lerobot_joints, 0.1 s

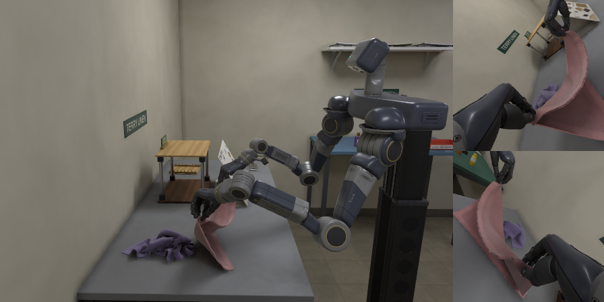R joints 50 32 -56 102 38 -66 -18, 551 -170 990, 27 4 -96, 81 53 25, 2, tips 16 34 124, 22 52 126, 4 52 126, -13 48 122, -28 49 109. L joints 27 40 -27 80 55 -70 -58, 626 159 1015, 40 -11 -91, -48 82 -31, 0, tips 14 -42 125, 21 -48 125, 4 -54 127, -13 -47 121, -27 -49 109. Torso joints 649. Base. Camera 532 1223 1508, 1 -97 -24, -100 -2 0
{"right_j1.pos": 49.8, "right_j2.pos": 31.9, "right_j3.pos": -56.1, "right_j4.pos": 101.8, "right_j5.pos": 37.9, "right_j6.pos": -66.2, "right_j7.pos": -17.5, "right_grip.pos": 2, "right_thumb_x.pos": 15.5, "right_thumb_y.pos": 34.4, "right_thumb_z.pos": 124.5, "right_index_x.pos": 21.9, "right_index_y.pos": 51.5, "right_index_z.pos": 126.0, "right_middle_x.pos": 3.9, "right_middle_y.pos": 51.6, "right_middle_z.pos": 126.3, "right_ring_x.pos": -13.0, "right_ring_y.pos": 48.0, "right_ring_z.pos": 122.0, "right_little_x.pos": -27.8, "right_little_y.pos": 49.3, "right_little_z.pos": 109.3, "left_j1.pos": 27.4, "left_j2.pos": 40.0, "left_j3.pos": -27.0, "left_j4.pos": 79.5, "left_j5.pos": 55.4, "left_j6.pos": -70.0, "left_j7.pos": -58.5, "left_grip.pos": 0, "left_thumb_x.pos": 13.7, "left_thumb_y.pos": -41.6, "left_thumb_z.pos": 124.8, "left_index_x.pos": 21.0, "left_index_y.pos": -47.9, "left_index_z.pos": 124.8, "left_middle_x.pos": 3.8, "left_middle_y.pos": -53.7, "left_middle_z.pos": 126.6, "left_ring_x.pos": -12.7, "left_ring_y.pos": -47.0, "left_ring_z.pos": 121.5, "left_little_x.pos": -27.4, "left_little_y.pos": -48.6, "left_little_z.pos": 109.2, "t1.pos": 649.4, "forward.pos": 0.0, "left.pos": 0.0, "turn_left.pos": 0.0}

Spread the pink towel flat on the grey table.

{"right_j1.pos": 49.3, "right_j2.pos": 36.8, "right_j3.pos": -52.9, "right_j4.pos": 102.9, "right_j5.pos": 44.6, "right_j6.pos": -64.9, "right_j7.pos": -22.1, "right_grip.pos": 0, "right_thumb_x.pos": 17.0, "right_thumb_y.pos": 55.1, "right_thumb_z.pos": 116.9, "right_index_x.pos": 20.3, "right_index_y.pos": 38.8, "right_index_z.pos": 121.0, "right_middle_x.pos": 4.9, "right_middle_y.pos": 44.5, "right_middle_z.pos": 122.2, "right_ring_x.pos": -12.4, "right_ring_y.pos": 46.5, "right_ring_z.pos": 121.8, "right_little_x.pos": -27.7, "right_little_y.pos": 49.3, "right_little_z.pos": 109.3, "left_j1.pos": 28.0, "left_j2.pos": 40.6, "left_j3.pos": -25.3, "left_j4.pos": 85.4, "left_j5.pos": 55.4, "left_j6.pos": -70.8, "left_j7.pos": -55.1, "left_grip.pos": 0, "left_thumb_x.pos": 17.0, "left_thumb_y.pos": -62.4, "left_thumb_z.pos": 116.7, "left_index_x.pos": 19.7, "left_index_y.pos": -38.2, "left_index_z.pos": 121.0, "left_middle_x.pos": 3.9, "left_middle_y.pos": -45.4, "left_middle_z.pos": 122.9, "left_ring_x.pos": -12.7, "left_ring_y.pos": -46.8, "left_ring_z.pos": 121.4, "left_little_x.pos": -27.4, "left_little_y.pos": -48.5, "left_little_z.pos": 109.2, "t1.pos": 649.5, "forward.pos": 0.1, "left.pos": -0.1, "turn_left.pos": 0.0}
